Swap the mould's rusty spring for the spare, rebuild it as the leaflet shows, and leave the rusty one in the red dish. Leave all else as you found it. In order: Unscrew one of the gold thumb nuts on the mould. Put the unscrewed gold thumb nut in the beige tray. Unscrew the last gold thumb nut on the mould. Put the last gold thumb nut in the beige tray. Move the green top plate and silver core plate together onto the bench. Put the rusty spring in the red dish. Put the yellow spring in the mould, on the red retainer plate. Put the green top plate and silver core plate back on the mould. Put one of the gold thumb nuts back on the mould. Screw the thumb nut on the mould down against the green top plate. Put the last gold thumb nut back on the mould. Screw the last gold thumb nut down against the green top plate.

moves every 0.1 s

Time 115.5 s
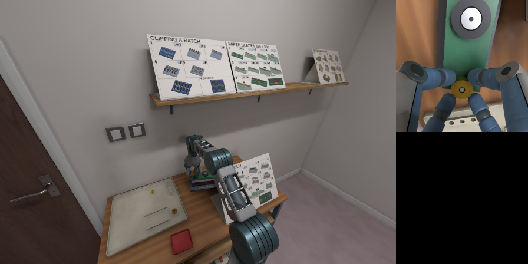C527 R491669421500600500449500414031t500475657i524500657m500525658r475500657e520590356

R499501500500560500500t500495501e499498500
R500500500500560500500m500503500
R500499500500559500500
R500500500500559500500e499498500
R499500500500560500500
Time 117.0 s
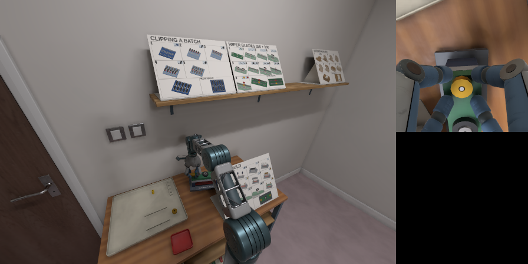C527 R491670421500600500573500568041t500470657i530500657m500530658r470500657e518586357

R499500500500559500500
R499500500501559500500
R501500500501560500500e500498499
R501500499500560500500t500506500i495500500m500494500r505500500
R500500500500559500500t500502500i499500500m500498500r501500500
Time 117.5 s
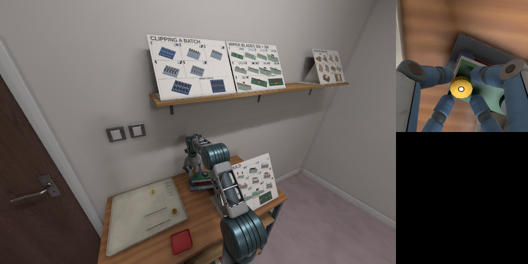C527 R491670421500600500594500465035t500473658i528500657m500528658r472500657e516584357

R499500500500555500500t500505498i493500498m500492497r508500498
R500500500500535500500t500505500i496500500m500495500r504500500
R501499500t500504501i497500501
Rt500503501i498500501m500498501r502500501
R499500500500500500500t500498500i497500501m500497501r504500501
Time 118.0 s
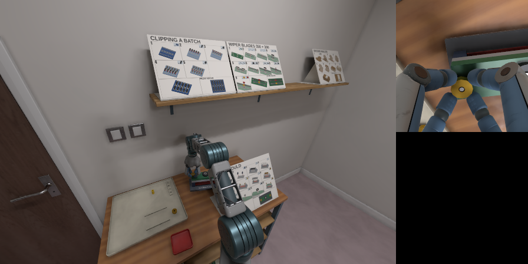C527 R491670421500600500571500430026t500478658i524500657m500523658r476500657e516583357

Rt500502499i499500500m500498499r501500500
R500500500t500507497i493500497m500492496r507500497
R500500500500496500500t500512495i486500493m500485492r513500493
R500500500500475500500t500513494i483500491m500482491r517500491
R500500500500453500500t500510496i487500494m500485493r513500494e504504499
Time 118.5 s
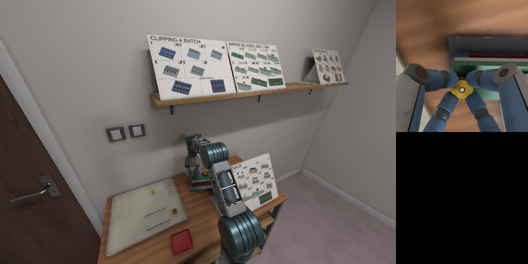C527 R491670421500600500586500449022t500480657i521500656m500521657r479500657e516583357

R500500500500442500500t500508497i489500495m500487494r511500495
R501500500500440500500t500509496i487500494m500485493r513500494
R500500500500440500500t500511495i486500493m500483492r514500493
R500500500500440500500i485500492m500483491r515500492e503505500
R500500500500440500500
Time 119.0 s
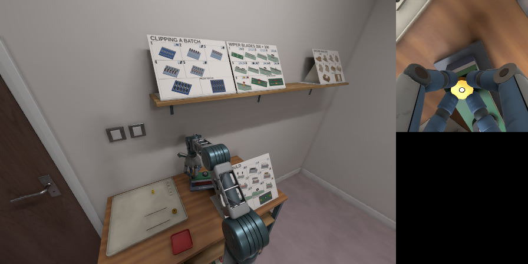C527 R491670421500600500589500545022t500480657i521500656m500521657r479500657e517585357

R500500500500440500500
R500500500500440500500
R500500500499440500500e503506501
R500500500499440500500
R500500500500440500500
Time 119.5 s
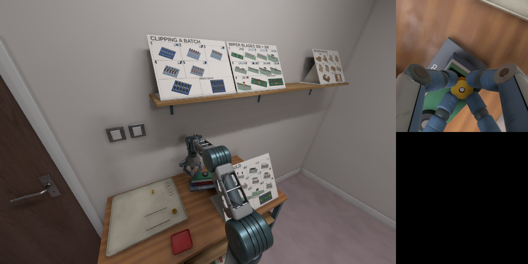C527 R491670421500600500488500599022t500479657i521500656m500521657r479500656e519587357

R500500500500440500500
R500500500500440500500
R500500500500440500500e502505500
R500500500500440500500
R500500500500440500500t500512495i485501493r515501493
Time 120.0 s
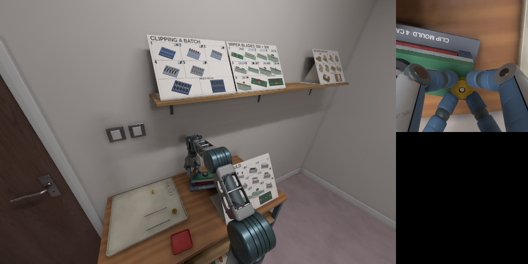C527 R491670421500600500406500533022t500479657i521500656m500521657r479500656e519589357

R500500500500440500500
R500500500500440500500e502505499
R500500500500440500500
R500500500501440500500
R500500500501440500500
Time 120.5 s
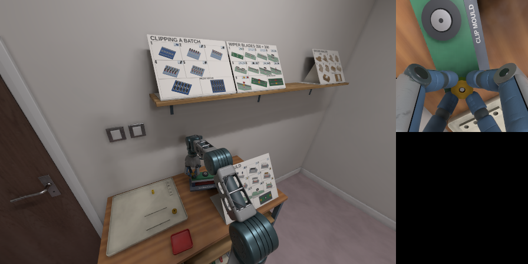C527 R491670421500600500428500430022t500480657i521500656m500521657r479500656e520590356

R500500500500440500500e501503500
R500500500500444500500t500509496i489501495m500487494r511501495
R500500500500467500500t500503498i496500498m500496498r504500498
R500500500500495500500t500499500i501500500m500501500r499500500
R500500500500525500500t500497500i503500500m500503500r497500500
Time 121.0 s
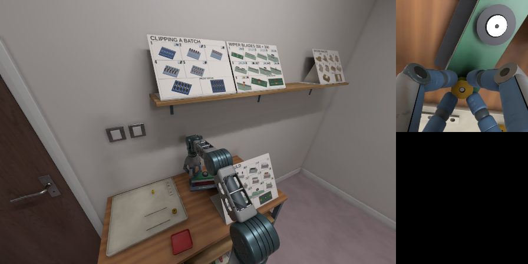C527 R491670421500600500480500402024t500479657i522500657m500522657r478500657e520591356

R500500500500548500500t500495500i505500500m500505500r495500500e500500500
R500500500500558500500t500492500i508500500m500508500r492500500
R500500500500560500500m500506500r494500500
R500500500500560500500i503500500m500503500
R500500500500559500500t500499500e499499501
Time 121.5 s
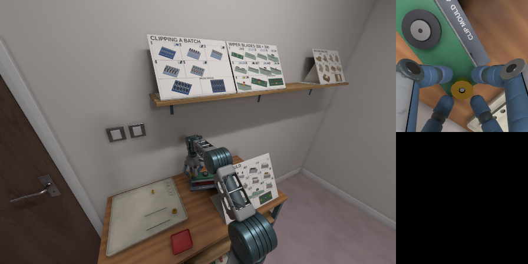C527 R491670421500600500403500474041t500470657i530500657m500530657r470500657e520589356

R500499500500559500500i500500501
R500500500500559500500
R499500500500559500500
R500500500500560500500e500499499
R501500500500560500500r500500501
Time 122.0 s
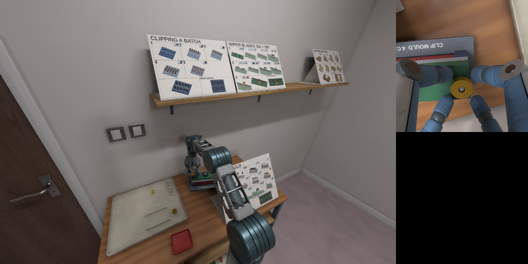C527 R491670421501600500434500575041t500470657i530500658m500530657r470500657e519588356

R501500500500559501500
R499500500500559501500
R500499500500559500500
R500500500500560500500e499498500
R500500500500560500500
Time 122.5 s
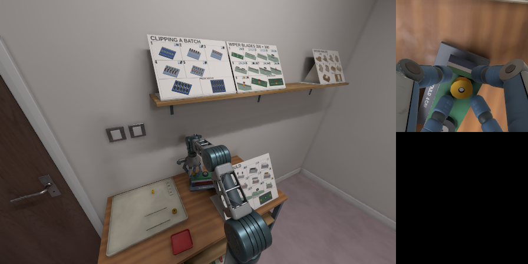C527 R491670421500600500526500596041t500470657i530500658m500530657r470500658e518587357

R501500499500559500500
R500500500500559500500
R499500500500559500500e499498499
R500500500500559500500
R501500500501560500500
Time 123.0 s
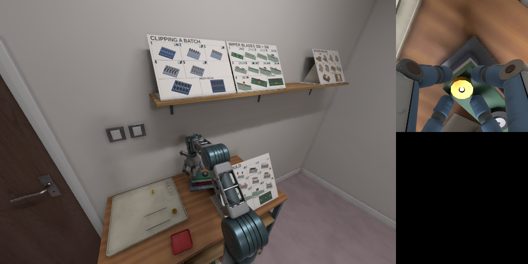C527 R491670421500600500600500509041t500470657i530500658m500530657r470500658e517585357

R500499500501560500500t500505501i494500500m500495501r507500500
R499499500500559500500t500511501m500490501r511500500e499499500
R500500500500555500500t500507500i494500500m500493500r506500500
R501501500500535500500t500506500i494500500m500494500r506500500
R500500500500513500500t500504498i497500499m500496498r505500498
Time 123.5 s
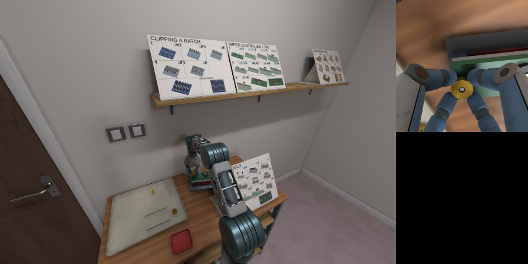C527 R491670421500600500572500430027t500477659i523500658m500523658r477500658e516583357

Rt500509496i491500496m500489495r512500495
Rt500510495i488500494m500486493r514500493
hold
R501500500m500486494
hold
R502500500
hold
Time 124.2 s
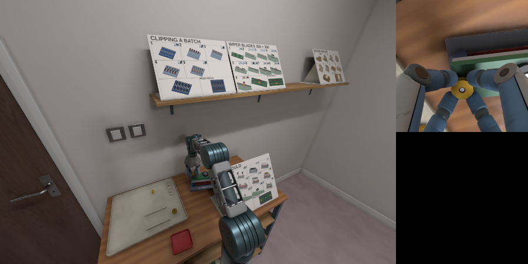C527 R491670421500600500572500430024t500479658i522500657m500522658r479500658e516583357

Rt500510495i488500494m500486493r514500493
Rt500511495i486500493m500484492r516500492
Rt500513494i485500492m500482491r518500491
R501500500500487500500i484500492
R501500500500464500500
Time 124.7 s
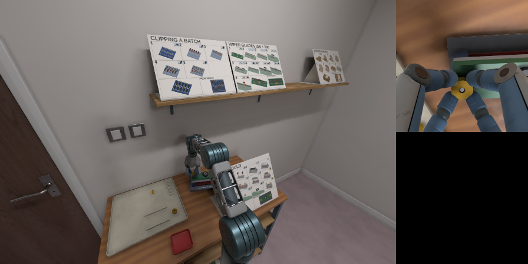C527 R491670421500600500581500441023t500479657i521500657m500521657r479500657e516583357

R501500500500446500500
R501500500500440500500
R501500500500439500500e504504499
R501500500500439500500
R501500500500440500500
